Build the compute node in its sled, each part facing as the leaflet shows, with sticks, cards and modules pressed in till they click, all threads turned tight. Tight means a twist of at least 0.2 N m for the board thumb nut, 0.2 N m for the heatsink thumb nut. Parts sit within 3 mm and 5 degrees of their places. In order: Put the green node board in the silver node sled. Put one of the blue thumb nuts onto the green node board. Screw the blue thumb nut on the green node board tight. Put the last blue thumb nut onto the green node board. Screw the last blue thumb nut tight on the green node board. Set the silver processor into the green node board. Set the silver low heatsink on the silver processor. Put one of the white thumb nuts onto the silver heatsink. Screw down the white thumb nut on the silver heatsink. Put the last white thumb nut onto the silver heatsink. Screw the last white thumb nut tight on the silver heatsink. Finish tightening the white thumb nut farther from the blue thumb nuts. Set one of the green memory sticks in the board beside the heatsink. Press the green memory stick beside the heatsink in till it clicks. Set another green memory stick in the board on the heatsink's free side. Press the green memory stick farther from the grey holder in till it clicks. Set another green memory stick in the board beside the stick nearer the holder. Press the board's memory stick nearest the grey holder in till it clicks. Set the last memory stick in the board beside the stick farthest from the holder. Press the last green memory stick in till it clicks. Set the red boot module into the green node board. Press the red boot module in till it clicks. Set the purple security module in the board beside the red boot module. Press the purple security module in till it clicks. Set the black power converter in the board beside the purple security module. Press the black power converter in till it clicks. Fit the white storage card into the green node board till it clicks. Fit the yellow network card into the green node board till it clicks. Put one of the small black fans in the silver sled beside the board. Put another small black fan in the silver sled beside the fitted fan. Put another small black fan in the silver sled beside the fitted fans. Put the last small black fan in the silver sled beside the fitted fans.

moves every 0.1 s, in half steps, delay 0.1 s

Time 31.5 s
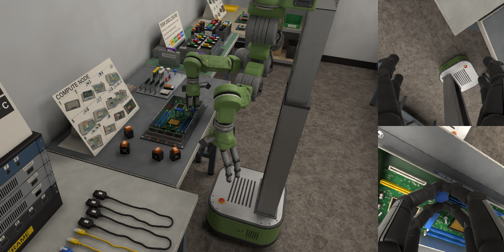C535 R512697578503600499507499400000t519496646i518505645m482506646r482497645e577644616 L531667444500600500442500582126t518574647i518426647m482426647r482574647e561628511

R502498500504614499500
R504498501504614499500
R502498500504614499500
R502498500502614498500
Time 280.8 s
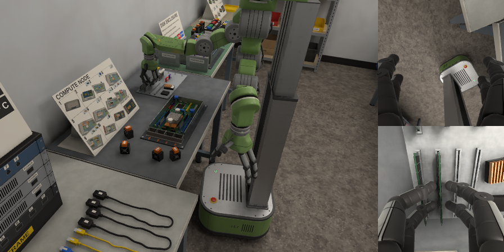C535 R450701653500600500594500465012t519486646i518514647m482514647r482486647e527637645 L543667440500600500427500568126t518574647i518426647m482426647r482574647e559629511

Rt500504500r500505500
Rt500504500i500494499m500495500r500505500
Rt500504500i500494499m500495500r500505500
Rt500504500i500495500m500495500r500505500
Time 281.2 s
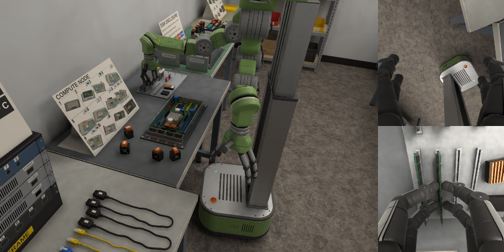C535 R450701653500600500594500465001t519491647i518508647m482509647r482491647e527637645 L543667440500600500427500568126t518574647i518426647m482426647r482574647e559629511

Rt500501499i500497498m500497498r500504498
Rt500505498i500492496m500492496r500508496
Rt500508496i500487493m500488494r500513493
Ri500487493m500488494r500514493
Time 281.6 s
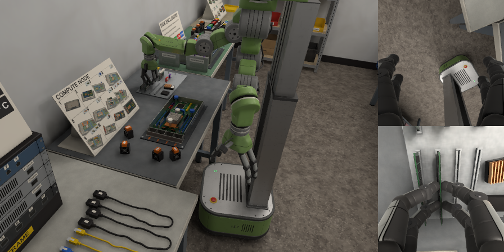C535 R450701653500600500594500465000t519492646i518507647m482507646r482492647e527637645 L543667440500600500427500568126t518574647i518426647m482426647r482574647e559629511

Rt500508496
Ri500487494r500513494
R502496501
R502488501
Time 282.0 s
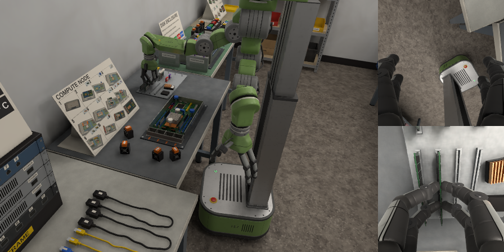C535 R450701653500600500594500465000t519492646i518507646m482507646r482492646e527637645 L543667440500600500427500568126t518574647i518426647m482426647r482574647e559629511

R502480501
R502476501
R503478503
R503486503
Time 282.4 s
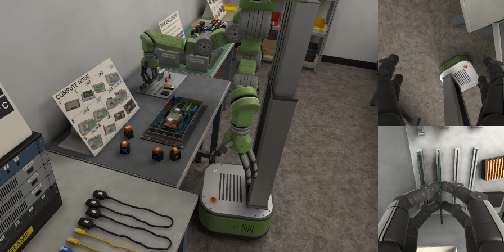C535 R450697653500600500594500465000t519492646i518507646m482507646r482492646e527636645 L543667440500600500427500568126t518574647i518426647m482426647r482574647e559629511

hold
R502500501
hold
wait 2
R502482501
